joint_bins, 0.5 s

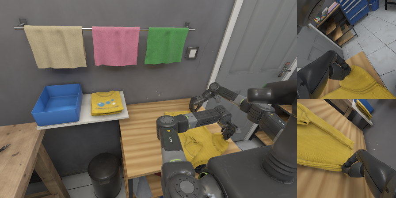R joints 85 26 -82 39 119 -71 -74, 645 -196 33, 1 3 -100, 20 98 3, 0, tips 16 41 125, 23 47 125, 8 50 127, -12 47 122, -28 49 109. L joints 82 -10 -86 79 73 -56 5, 375 -262 50, 0 0 -100, -10 99 0, 0, tips 13 -41 124, 21 -46 124, 5 -50 126, -12 -47 122, -28 -49 109. Torso joints 234. Base. Camera -87 374 731, 78 -24 -58, -25 -97 6

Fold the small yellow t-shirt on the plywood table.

131 134 127 147 124 136 139 0 128 128 128 128 128 128 128 128 128 128 128 128 128 128 128 147 141 123 146 144 131 137 0 128 128 128 128 128 128 128 128 128 128 128 128 128 128 128 127 128 128 128
